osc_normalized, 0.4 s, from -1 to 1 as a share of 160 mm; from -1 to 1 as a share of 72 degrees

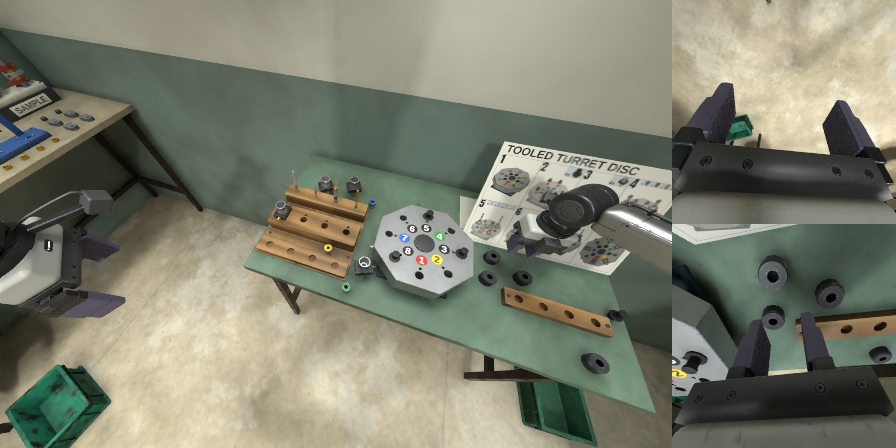R 509 -482 113, 0 1 -100, -28 -96 -1, 35. L 361 358 296, 11 -18 -98, -84 -54 0, 94. Base. Head 0 55. Camera 232 0 627, 57 0 -82, 0 -100 0

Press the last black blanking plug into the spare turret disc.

[-0.345, -0.592, -0.089, 0.004, 0.002, -0.171, 0.26, 0.000, 0.000, 0.000, 0.000, 0.000, 0.000, -1.00, 0.000, 0.000, 0.000, 0.000, 0.000]
